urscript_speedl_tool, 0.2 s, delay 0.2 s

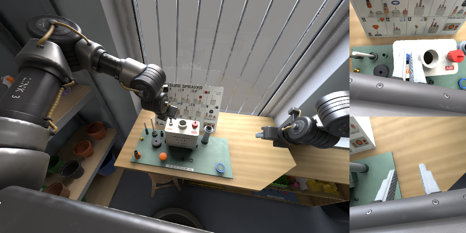R 395 454 305, 9 86 51, 98 0 -18, 42. L -19 445 427, 23 84 50, 91 0 -41, 8. Base. Camera 686, 0 73 68, 100 0 0

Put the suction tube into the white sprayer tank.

speedl(in_tool([0.000, 0.000, 0.000, 0.00, 0.00, 0.00]), a=5) # right
rq_move(157) # right
speedl(in_tool([-0.020, 0.002, 0.024, 0.00, 0.00, 0.00]), a=5) # left
rq_move(255) # left
set_base([0.000, 0.000, 0.00])
